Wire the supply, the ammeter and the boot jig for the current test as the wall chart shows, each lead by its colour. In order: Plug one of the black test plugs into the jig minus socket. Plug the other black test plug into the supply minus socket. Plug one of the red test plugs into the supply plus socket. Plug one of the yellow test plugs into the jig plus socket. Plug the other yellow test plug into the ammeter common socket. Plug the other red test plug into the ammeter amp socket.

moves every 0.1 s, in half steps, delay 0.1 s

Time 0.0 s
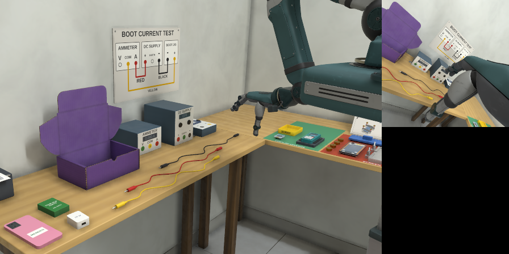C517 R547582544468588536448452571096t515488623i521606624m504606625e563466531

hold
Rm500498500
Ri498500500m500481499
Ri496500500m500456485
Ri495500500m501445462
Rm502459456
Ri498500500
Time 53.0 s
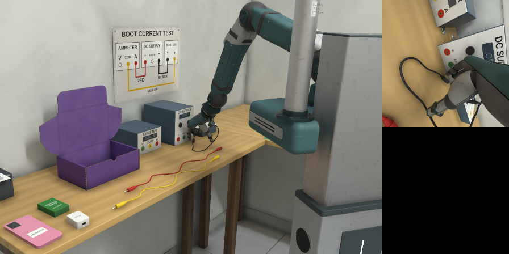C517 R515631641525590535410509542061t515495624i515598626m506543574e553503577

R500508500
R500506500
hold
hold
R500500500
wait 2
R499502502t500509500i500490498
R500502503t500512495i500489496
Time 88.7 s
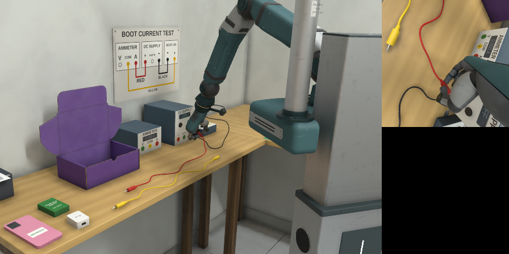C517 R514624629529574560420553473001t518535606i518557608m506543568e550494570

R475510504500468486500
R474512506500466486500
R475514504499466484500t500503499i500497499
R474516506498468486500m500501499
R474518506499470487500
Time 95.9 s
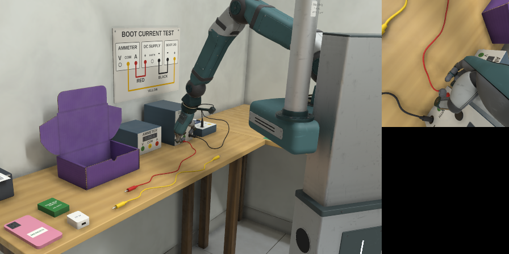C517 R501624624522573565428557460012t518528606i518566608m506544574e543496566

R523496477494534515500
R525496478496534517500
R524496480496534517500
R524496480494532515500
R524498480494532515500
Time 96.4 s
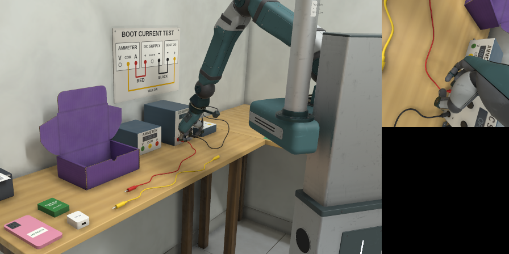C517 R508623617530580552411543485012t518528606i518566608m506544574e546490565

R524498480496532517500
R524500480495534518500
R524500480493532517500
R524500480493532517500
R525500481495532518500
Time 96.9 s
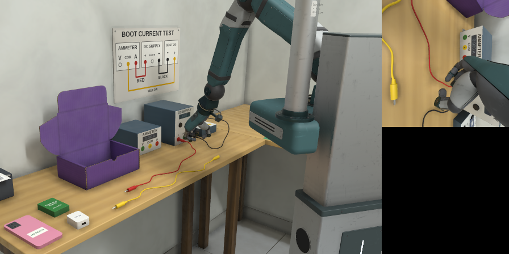C517 R514623611531586540405530509012t518528606i518566608m506544574e549487564

R525500481495532518500
R525502481493532517500
R526502479493532517500
R526504479493532520500
R528506478493532520500
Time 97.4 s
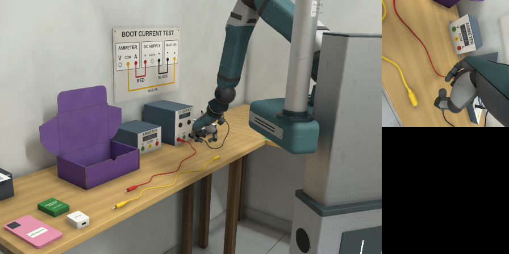C517 R520623605525593527408515536012t518528606i518566608m506544574e551485565

R530508477495530518500
R530508477495530518500
R530512477495528518500
R529516479494526515500
R525520486495520511500
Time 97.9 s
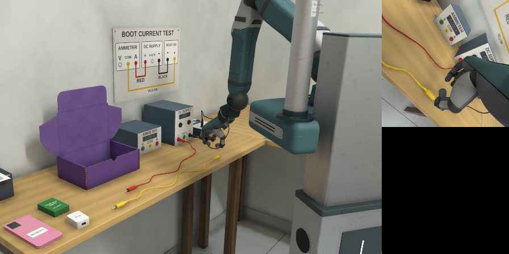C517 R528626598514598515420502561012t518528606i518566608m506544574e553486567

R516526491497512508500
R511524495
hold
R503502500500500500500
hold
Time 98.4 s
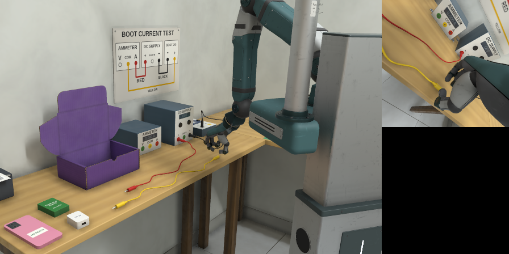C517 R530631597511598513424500565012t518528606i518566608m506544574e552490570

R500500500
R498506503501498498500i500501500
R495514504504494498500
R494524505505492496500
R494532505505492496500
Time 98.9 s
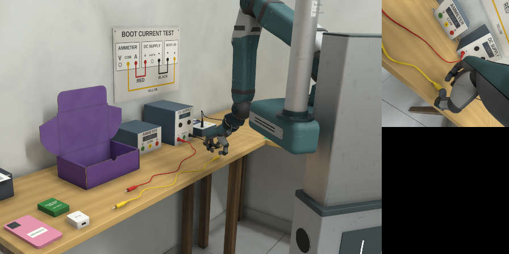C517 R530633598512598515422500563012t518528606i518567608m506544574e552492570

R497532505502494497500
R500526500
R501516498
hold
hold
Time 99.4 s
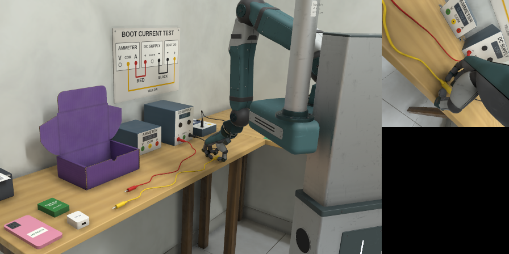C517 R529639598513598517420500560012t518528606i518567607m506544574e549498573

Rt500505501i500496501
hold
Rt500504500i500495500
Ri500495500
Rt500501500i501495500
Rt500501500i501495500
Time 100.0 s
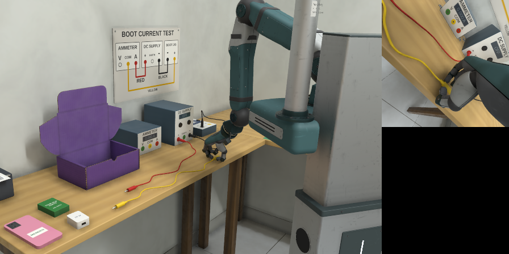C517 R529639598513598517420500560005t518533606i518562607m506544574e549498573

Rt500502500i500496500
Rt500503500i500496501
Rt500500499i500499500
Rt500501498i500499499m500500497
hold
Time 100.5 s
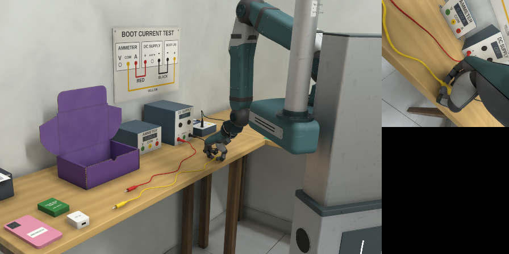C517 R529639598513598517420500560002t517534607i518557608m506544574e549498573

R500498500t501503499i501497499m500500497
R500492500m500500497
R499484502m500500497
R502480501i500498499m500500497
R502476501t500502499
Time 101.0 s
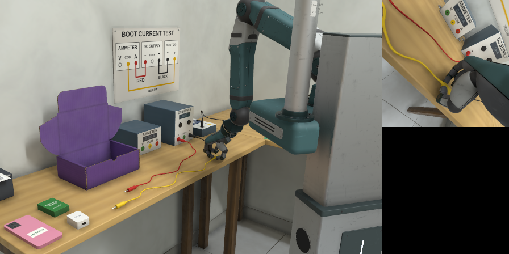C517 R529637598513598517420500560002t518534606i519557608m506544569e550496572

R500476500
R500478500
R500484500
hold
R500498500
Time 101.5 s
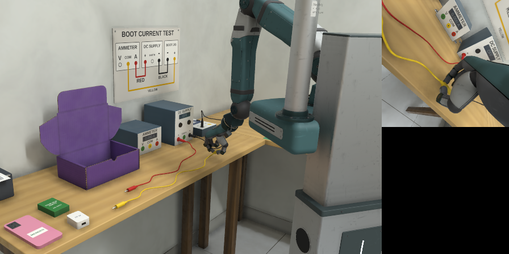C517 R529631598513598517420500560001t518534606i519557608m506544568e551491570

hold
hold
R503488507500504503500
R505474513500510507500
R509464526499518512500
R514462536500524514500
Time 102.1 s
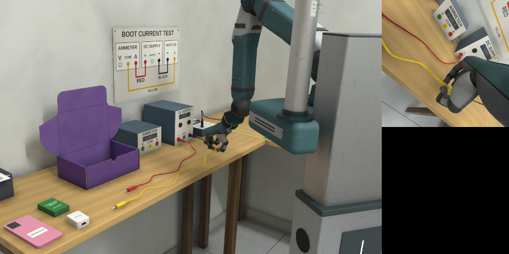C517 R530629600511598517422498563001t518534606i519557608m506544568e553489570

R517462546500528517500
R519462550499530519500
R518464554500532522500
R521466554500532522500
R519470553501530523500
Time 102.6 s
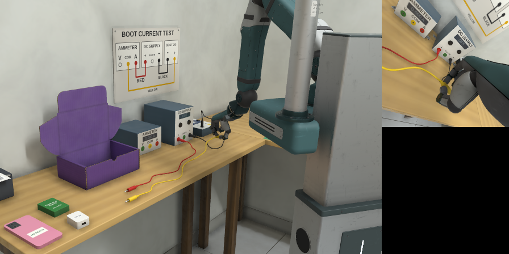C517 R533618612498599514444487582001t518534606i519557608m506544568e562483570

R518470551501530523500
R518472551501528523500
R518474551500528524500
R518476551502528526500
R516476550503528527500
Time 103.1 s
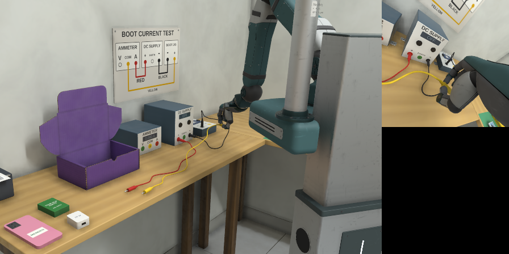C517 R537611626481597517472478593001t518534606i519557608m506544568e568481572

R516476550503526527500
R516478550502526528500
R516478550502526528500
R515480552502524528500
R515480552504524529500
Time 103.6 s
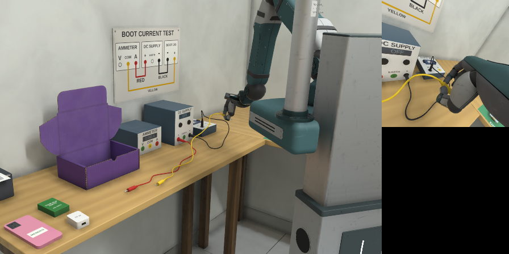C517 R540605638464590525498472596001t518534606i519557608m506544568e571482575

R514480554504522529500
R513482555504522529500
R512484557503522531500
R510486558504520532500
R507488561506518533500
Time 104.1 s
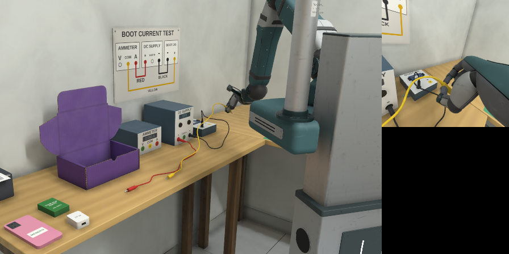C517 R542599654445575537527474593001t518534606i519557608m506544568e575487579

R498496562505516535500
R490504566505514535500
R483512566505512535500
R475522563504510537500
R469530562504508537500
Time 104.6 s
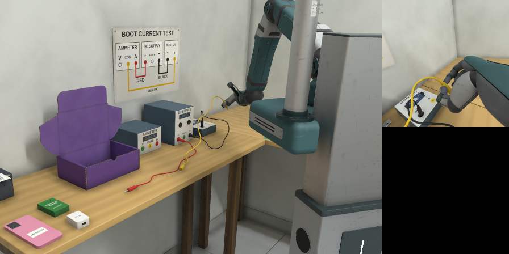C517 R539599669432556548545481587001t518534606i519557608m506544568e574497585

R465538561504508537500t500501500i501497498
R460546557504506537500t500502500
R461552553503504534500m500500499
R466554542502502528500
R475552529502502521500
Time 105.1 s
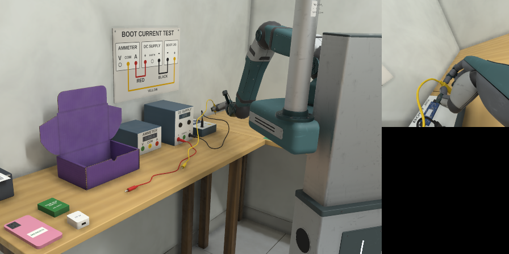C517 R529608685421530553554495584002t517534607i519557607m506544568e570521591

R486544517501500513500
R494532508501500506500
R499516502
R500506500t501502499i500498499
Rm500500501
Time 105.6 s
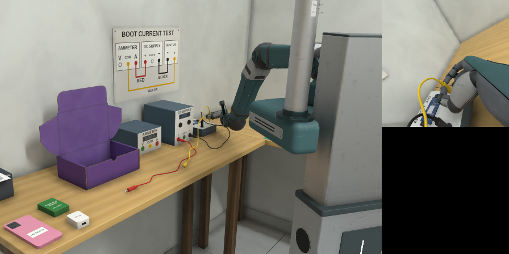C517 R525617689418521554555500584002t517534607i519557607m506544567e568536591

R502500501
hold
hold
hold
R500504500499500504500
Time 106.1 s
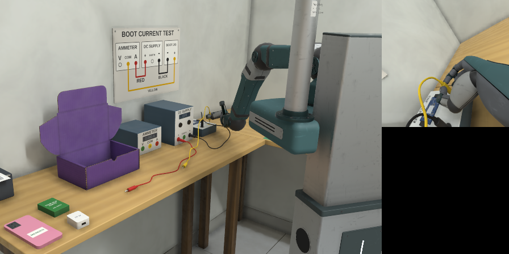C517 R525618690418521554555500584002t518534607i519557607m506544568e568536591

R502508501499502509500
R502510501
R501508498
R501508498
R500506500
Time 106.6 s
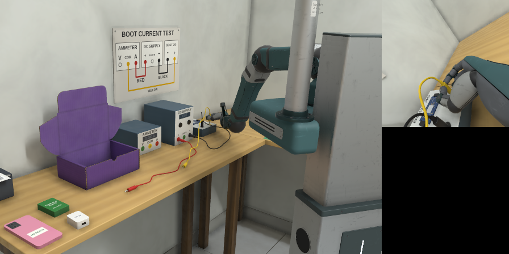C517 R525619690418518554555503583002t518534607i519557607m506544568e568539591

R500506500
R500506500
hold
hold
hold
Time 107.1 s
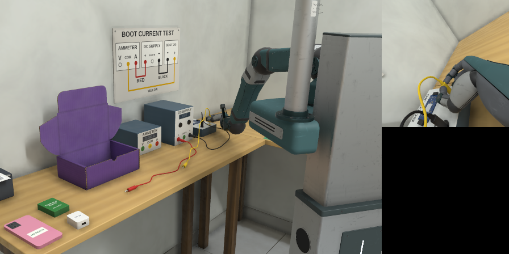C517 R525620690418518554555503583002t518534606i519557607m506544568e568540591

R500502500494500491500
R500502500488498482500
R500500500486496478500
R500500500484496477500
R500500500484496477500
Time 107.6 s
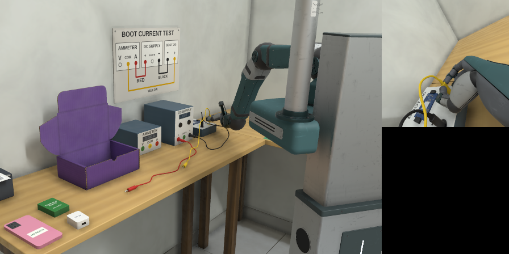C517 R525621689420530551554503584002t519534606i519557607m506544568e568535591

R500500500486494478500
R500500500
R500500500496498495500
hold
hold
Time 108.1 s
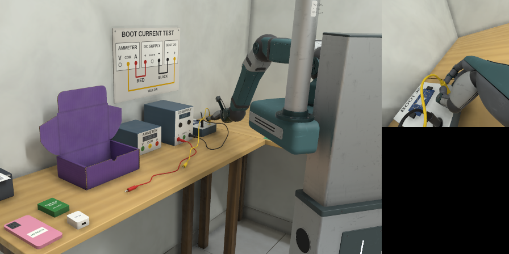C517 R525622689423546545552503585002t519534606i519557607m506544568e569529591

Rt499502499i500497498m500500501
Rt499506498i501494497
Rt500510496i502491495m500500498
R500502500t500510495i502490494m500500497
R500508500
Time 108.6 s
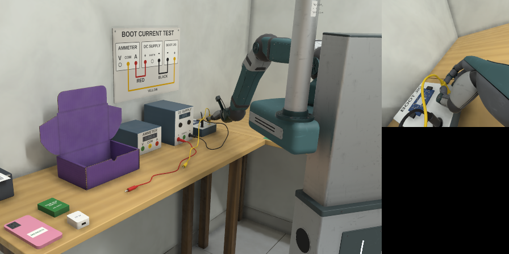C517 R525622689423546545552503585001t518535606i519557607m506544568e569529591

R500516500t500511495i501488493m500500497
R498524499t501513493i503487492m500501498
R498526499t501515492i501485491m500501498
R500526500t501518490i499485490
R501528496t501519489i503482487
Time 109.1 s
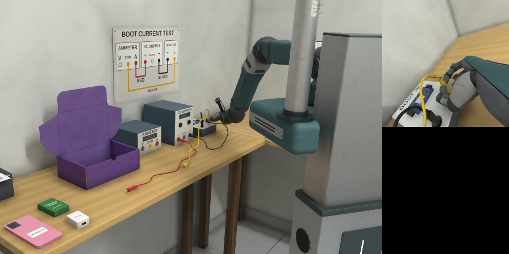C517 R525624689423545545552503585001t519535606i520556608m506545564e568531591

R500528493t500521488i504480485
Rt500521488
R502520494
Ri504480485
hold
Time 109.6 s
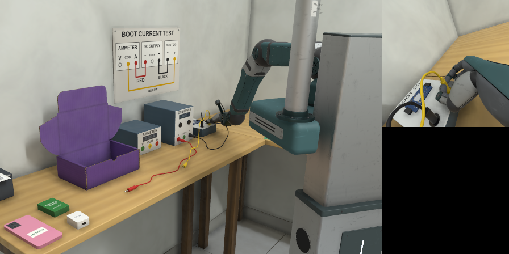C517 R525625689423545546552502586000t520536605i519557608m506545563e568533591

hold
R501510498
R502502501
R502498501
R502494501
R502494501
R502494501
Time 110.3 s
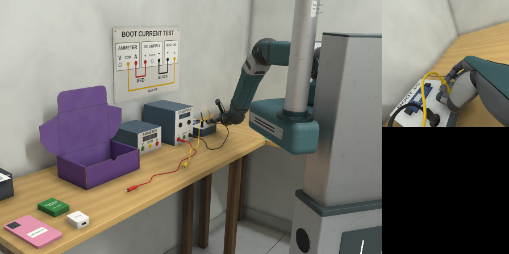C517 R525625689423546545552503585000t519536606i519557608m506545563e568532591

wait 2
R503494500t501511494i502489493
Rt501500500i500499500
Rt500498500i500502500
Rt500496501i500504500
Rt499493500i499509499m500499503
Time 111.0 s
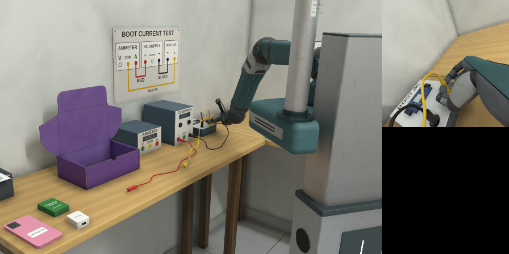C517 R526624689423546545552503585003t519534606i518558609m506545563e569531591

Rt499492500i499508499m500500506
Rt499495500i500505499m500500506
Rt499500500i500501500m500500506
R504496498m500499505
R513486492500502500500m500499504
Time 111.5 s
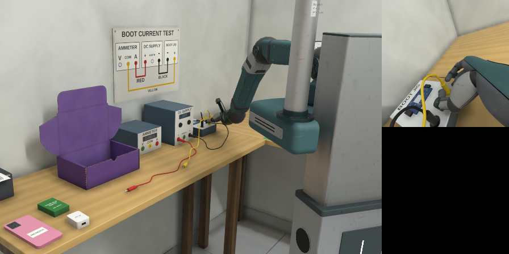C517 R526624689423546545552503585014t518527607i518566608m506544570e569531591

R526472484
R535460474500502497500
R542448461499500492500
R543438442497498483500
R537434426496494478500m500500501
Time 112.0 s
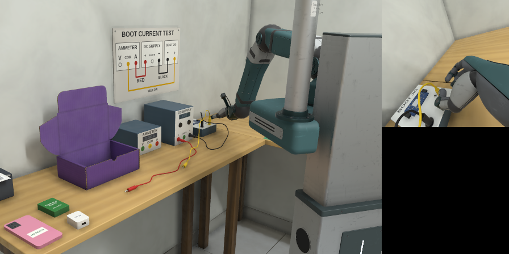C517 R533616684425548546554502584012t517528606i518566608m506543574e571518591

R529438413496490475500
R519446406494486474500
R510454402495484472500
R500466398495480472500
R489482397493476471500
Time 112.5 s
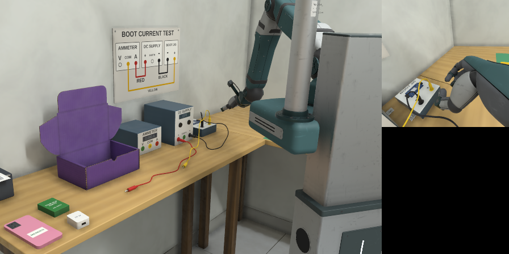C517 R541601659435567537543493590011t517528606i518566608m506543574e575487579

R476496401493474471500
R469508408495472472500
R462516415496470475500
R458520420496470475500
R459522423496468475500
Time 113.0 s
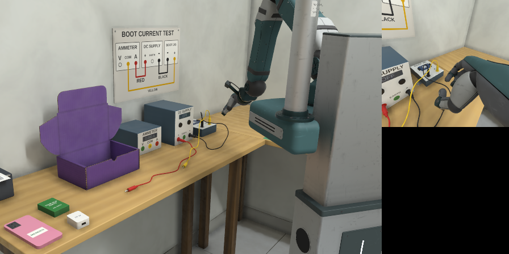C517 R536601636446581521522489597011t517528606i518566608m506543574e571480572

R458522427497468476500
R457524429499468477500
R459526430498468479500
R459526430498468479500
R458526431499468480500
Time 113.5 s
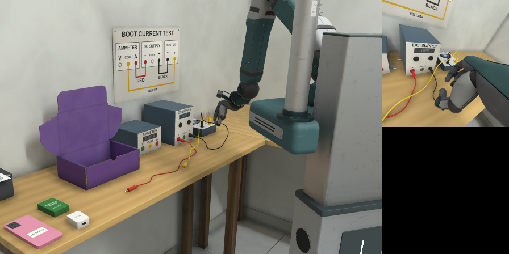C517 R526609615462592505488490599011t517528606i518566608m506543574e562478567

R458526431501466481500
R456528433500466483500
R456530433500466483500
R455532435500466483500
R454534434501466484500
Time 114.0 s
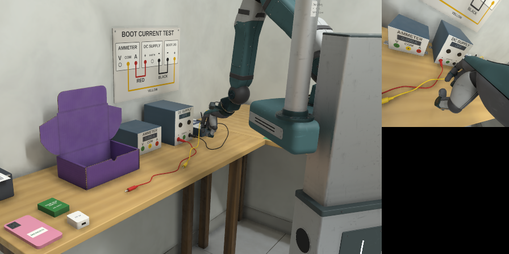C517 R517615600477597497461493592011t517528606i518566608m506543574e554480563

R452536432502466487500
R455538435502468487500
R458538441501470488500
R464538453501478491500
R471536468501486496500
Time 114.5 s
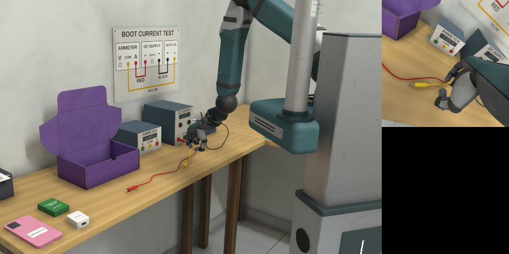C517 R506626582493600494433499574011t517528606i518566608m506543574e541488557

R481526482500492500500
hold
R497502498
hold
R500500500
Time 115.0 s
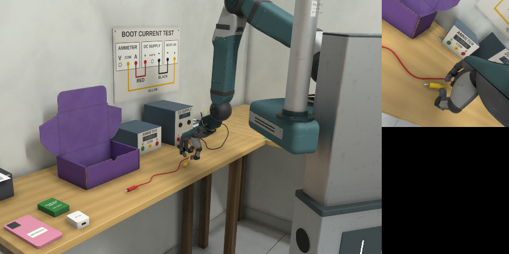C517 R503631579494600494430500571011t517528606i518566608m506543574e538491557

R497506500t500499500
R491518503
R488528504
R491532503
R494528501
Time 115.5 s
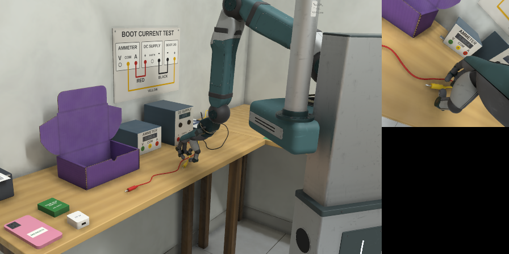C517 R501634580494600494429500571012t517528606i518566608m506543574e536495558

R497522500
R500514500
hold
Ri499501500
hold
